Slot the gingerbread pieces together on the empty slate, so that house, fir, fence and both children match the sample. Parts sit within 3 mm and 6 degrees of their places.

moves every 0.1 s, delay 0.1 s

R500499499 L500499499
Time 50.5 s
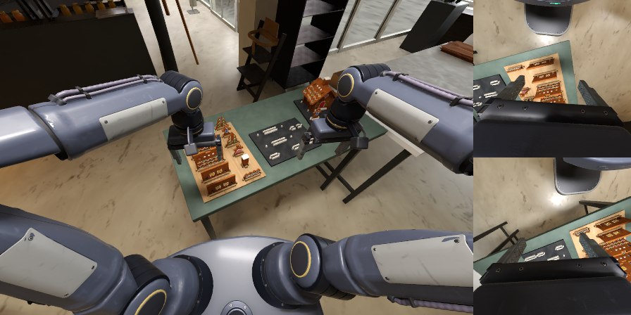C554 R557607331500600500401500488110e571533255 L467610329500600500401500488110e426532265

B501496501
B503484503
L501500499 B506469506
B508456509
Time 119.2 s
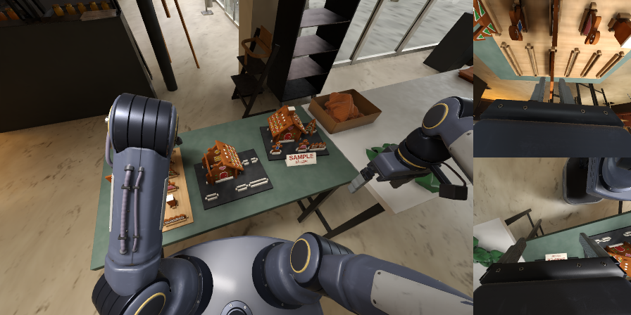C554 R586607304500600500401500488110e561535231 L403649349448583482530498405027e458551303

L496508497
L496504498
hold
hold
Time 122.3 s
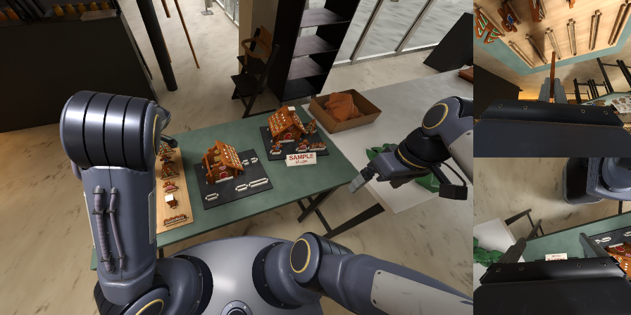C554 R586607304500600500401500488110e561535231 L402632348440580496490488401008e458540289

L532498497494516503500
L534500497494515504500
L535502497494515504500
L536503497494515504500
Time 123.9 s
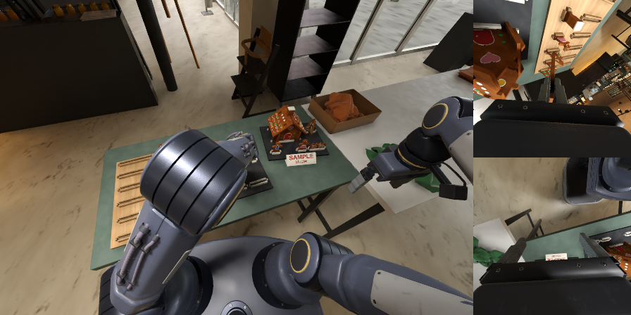C554 R586607304500600500401500488110e561535231 L461635345428564527432443454008e485544274

L519512498494511508500
L511516499495509506500
L504518500495508505500
L499516500497505503500
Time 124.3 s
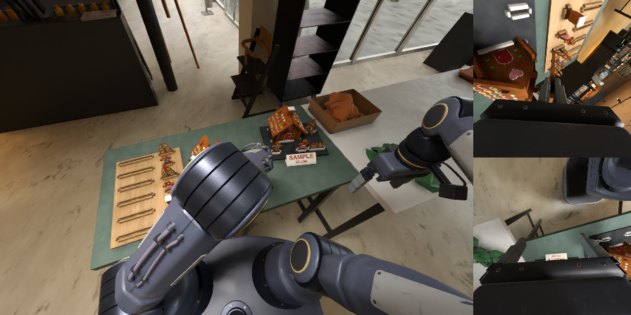C554 R586607304500600500401500488110e561535231 L470640345427559534432432472008e492549274

L498511499499502502500
L499505499
L500502499
hold
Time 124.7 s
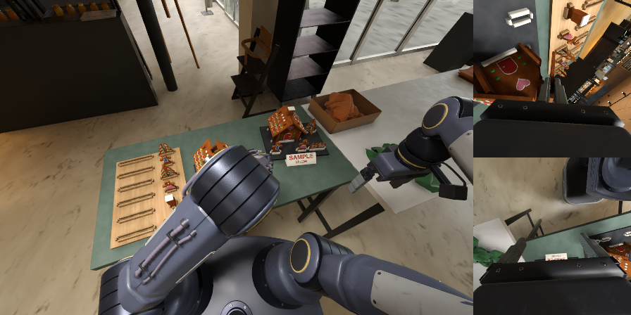C554 R586607304500600500401500488110e561535231 L470645345426558535433429477008e495553276

hold
hold
L501502501
L504505502
L507508502
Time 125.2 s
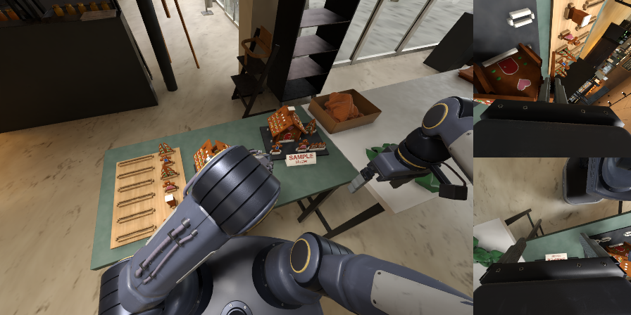C554 R586607304500600500401500488110e561535231 L471646345426558535433429477008e496553276

L507508501
L506507501
L505506501
L503504501
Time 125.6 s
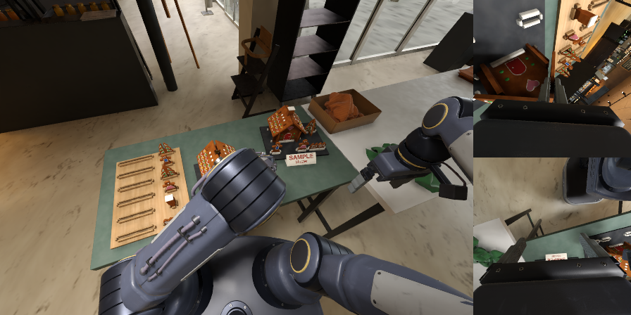C554 R586607304500600500401500488110e561535231 L474650346426558535433429477008e498556278

hold
hold
hold
L500501500499501499514
hold
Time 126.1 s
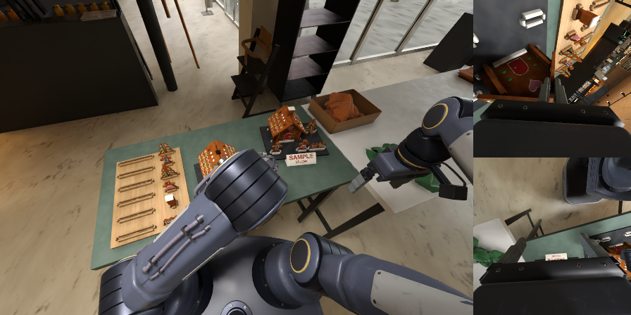C554 R586607304500600500401500488110e561535231 L475650347426557535434429476008e499557278

hold
hold
hold
L499500499
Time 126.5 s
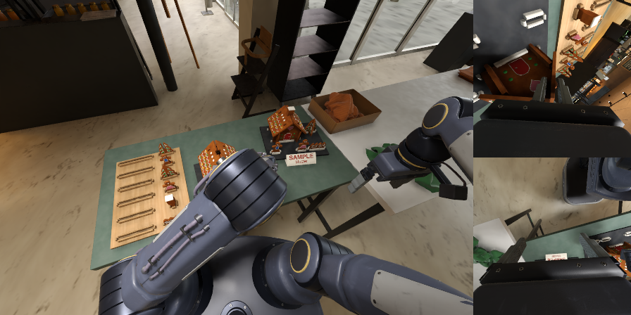C554 R586607304500600500401500488110e561535231 L475651347427558535433429477022e499557278

L501497497
L506494496
L512489494
L516485491501499499500
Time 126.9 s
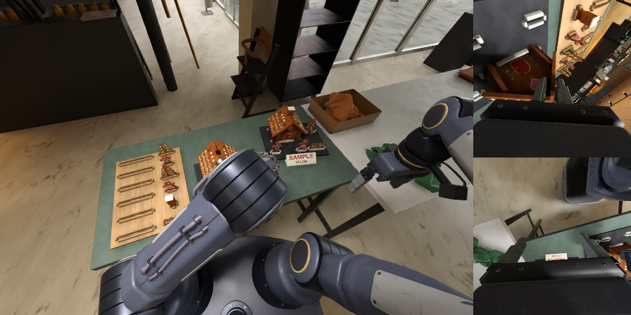C554 R586607304500600500401500488110e561535231 L477649346427558535433430477022e499557278

L514481491503497496521
L508479495504495493500
L501479498506492490500
L499478498507490488500
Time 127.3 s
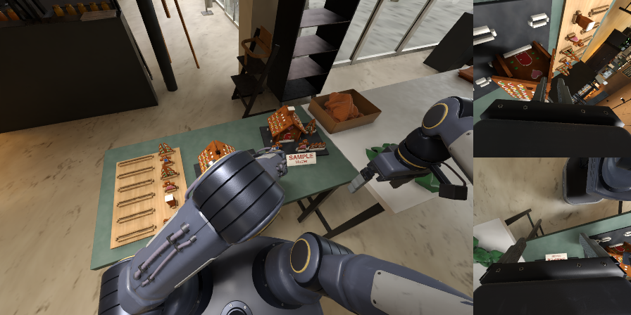C554 R586607304500600500401500488110e561535231 L482641343429562534430435471026e496552274

L496479497508489486500
L491485495508488486500
L486491493507487486500
L482496492507487487500
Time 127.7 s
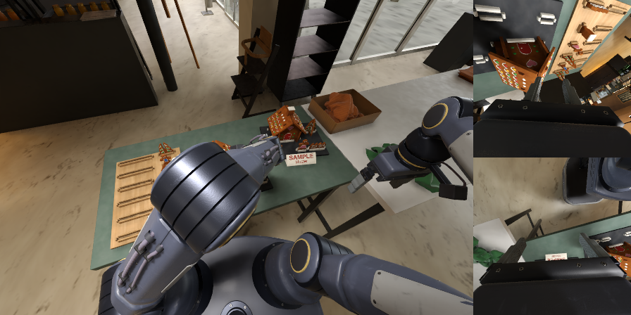C554 R586607304500600500401500488110e561535231 L480634342437571531425455452043e488545270

L480500492506487487500
L478503491506486487500
L476505490506486487500
L475506489505486487500
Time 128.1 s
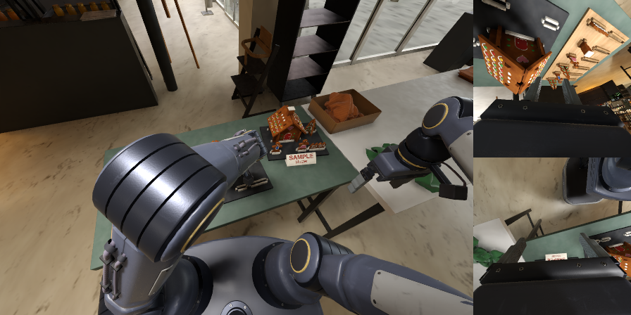C554 R586607304500600500401500488110e561535231 L471634339446580526430474434043e479539268

L474507489505485487500
L473508489504484487500
L474508489504485488500
L474508488503485488500
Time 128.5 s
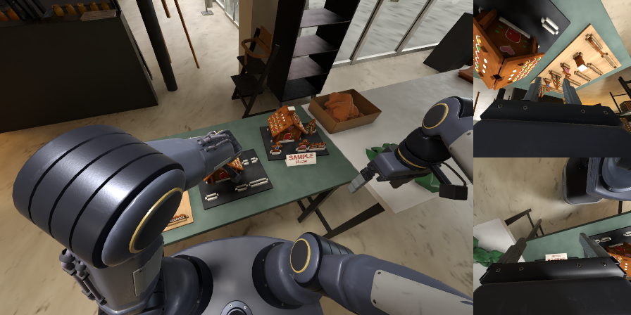C554 R586607304500600500401500488110e561535231 L461638334456588521443491419043e470535266

L474508488503484489500
L474508489502484489500
L475508489502484489500
L474508489501483489500
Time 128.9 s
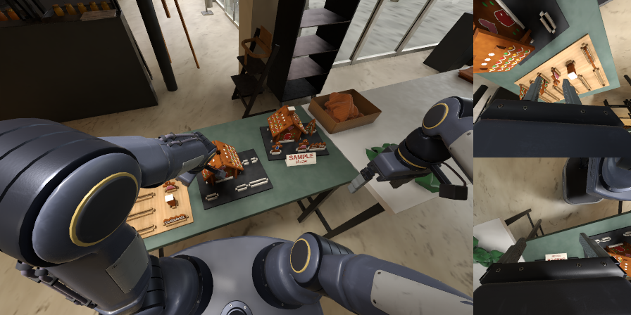C554 R586607304500600500401500488110e561535231 L450641330467593516462502407043e460532266

L475508489501483489500
L475508489500483490500
L475508489500483490500
L476509490500483490500
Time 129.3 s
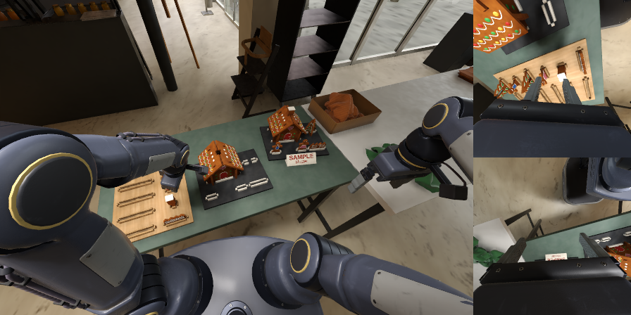C554 R586607304500600500401500488110e561535231 L440645325479597510487507401043e450530266

L478510490499483491500
L479512490498483491500
L484513493498484491500
L489516495498485492500
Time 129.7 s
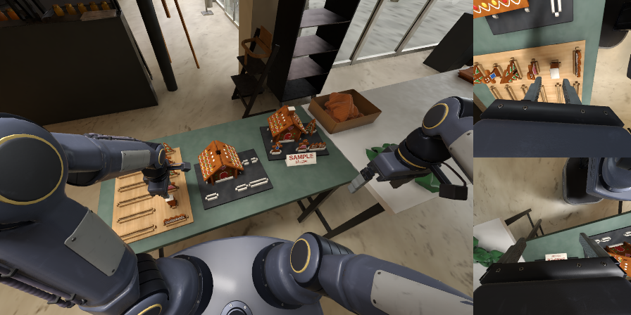C554 R586607304500600500401500488110e561535231 L431650321491599504513506401043e441531269

L495518496498486494500
L499517498498489495500
L500515499498493497500
L500511499
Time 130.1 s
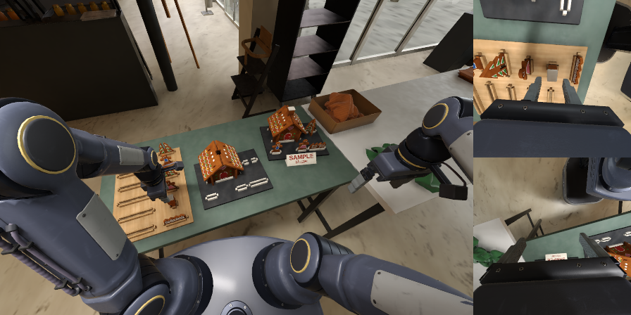C554 R586607304500600500401500488110e561535231 L429657320499600500531501405043e438533276

L500507499
L500502499501500499500
hold
L500500499500500500500
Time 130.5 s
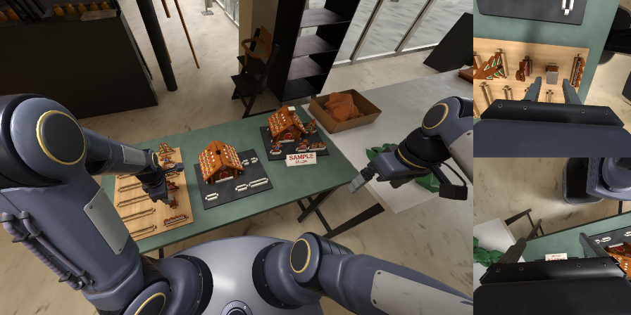C554 R586607304500600500401500488110e561535231 L429660320500600500533500405043e438535280

hold
hold
L500503499
L500508499
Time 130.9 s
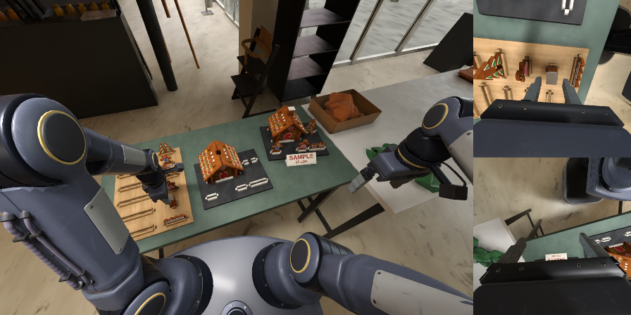C554 R586607304500600500401500488110e561535231 L429660320500600500533500405043e438535280

L500515499
L500518499
L500515500
L500508500500500500460
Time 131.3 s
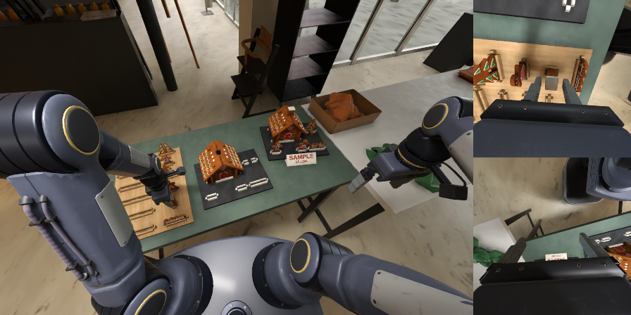C554 R586607304500600500401500488110e561535231 L429666320500600500533500405043e438537285

L499503499501500500460
L499501499501500500460
hold
L500500499500500500469
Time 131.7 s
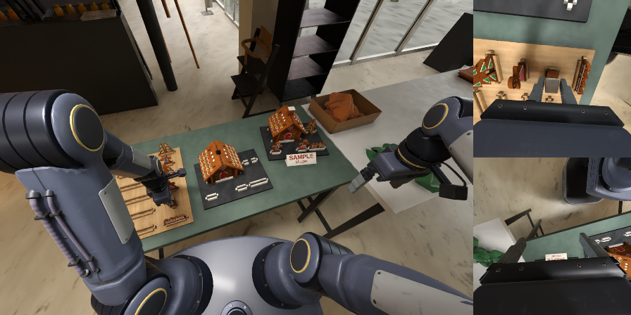C554 R586607304500600500401500488110e561535231 L429668320500600500533500405025e438538288

hold
hold
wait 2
L500494499
L500487499
